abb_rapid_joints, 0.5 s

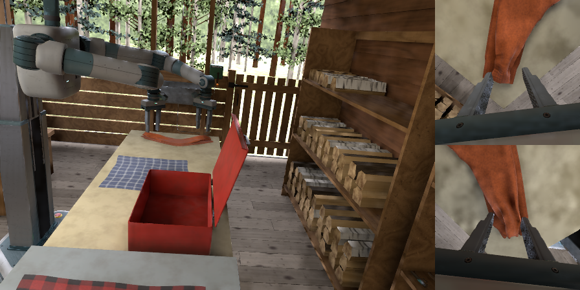R joints 82 -11 -103 86 -97 77 -36, 466 211 850, -1 1 -100, -72 -70 0, 54. L joints 84 29 -99 67 90 -77 92, 742 239 873, 0 0 -100, -80 60 0, 59. Torso joints 735. Base. Camera 721 -1489 1386, 6 94 -33, 100 -3 9
T_ROB_R: MoveAbsJ [82.0,-11.4,-103.0,85.5,-97.2,77.4,-35.6], vmax, fine, tool0;
T_ROB_R: g_MoveTo 54.4;
T_ROB_L: MoveAbsJ [84.4,28.7,-98.7,66.8,89.8,-77.4,91.8], vmax, fine, tool0;
T_ROB_L: g_MoveTo 59.0;
Set_torso [735.2];
Set_base [0.0,0.0,0.0];

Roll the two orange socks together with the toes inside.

T_ROB_R: MoveAbsJ [81.0,-11.0,-101.1,85.7,-98.3,79.6,7.6], vmax, fine, tool0;
T_ROB_R: g_MoveTo 55.3;
T_ROB_L: MoveAbsJ [89.2,34.6,-98.9,73.2,92.3,-80.9,142.3], vmax, fine, tool0;
Set_torso [734.3];
